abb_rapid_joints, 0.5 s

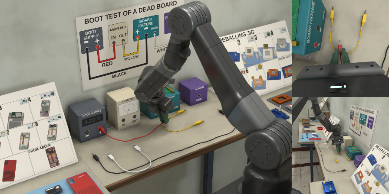R joints -8 53 86 -29 44 110, 612 -58 38, 6 -33 -94, -99 -17 0, 11. Torso joints 453. Camera -571 928 968, 70 -53 -47, -61 -79 -3
MoveAbsJ [-7.8,52.8,86.2,-29.1,44.0,109.8], vmax, fine, tool0;
g_MoveTo 11.2;
Set_torso [453.4];

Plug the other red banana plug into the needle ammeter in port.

MoveAbsJ [-13.0,46.2,91.6,-32.1,37.4,89.5], vmax, fine, tool0;
g_MoveTo 0.0;
